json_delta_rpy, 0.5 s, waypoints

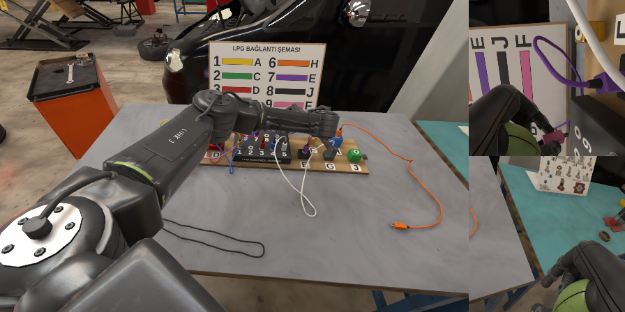R 494 -396 1037, 3 17 -98, 98 -17 0, 12, tips 15 28 124, 15 66 125, 6 44 74, -10 40 66, -21 39 60. L 657 305 908, -11 76 -65, -99 -17 -3, 1, tips 16 -36 123, 16 -58 125, 6 -45 63, -10 -43 56, -22 -42 51. Base. Head 39 45. Camera 86 49 1375, 55 44 -71, 63 -78 0

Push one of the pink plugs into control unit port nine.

{"right": {"position": {"x": 0.0, "y": 0.2, "z": 0.1}, "thumb": {"thumb_x": 0.0, "thumb_y": 0.1, "thumb_z": 0.0}, "index": {"index_x": -0.7, "index_y": 0.5, "index_z": -0.4}, "middle": {"middle_x": -0.1, "middle_y": 0.1, "middle_z": 0.2}, "ring": {"ring_x": -0.1, "ring_y": 0.7, "ring_z": -0.3}, "little": {"little_x": 0.2, "little_y": -0.1, "little_z": 0.0}}, "left": {"position": {"x": -0.9, "y": 0.9, "z": 0.0}, "grip": 0.00, "thumb": {"thumb_x": 0.0, "thumb_y": -27.0, "thumb_z": -12.0}, "index": {"index_x": 5.4, "index_y": 26.0, "index_z": -12.9}, "middle": {"middle_x": -0.1, "middle_y": 0.7, "middle_z": 0.6}, "ring": {"ring_x": -0.2, "ring_y": -0.2, "ring_z": -0.4}, "little": {"little_x": 0.7, "little_y": 0.8, "little_z": 0.6}}}
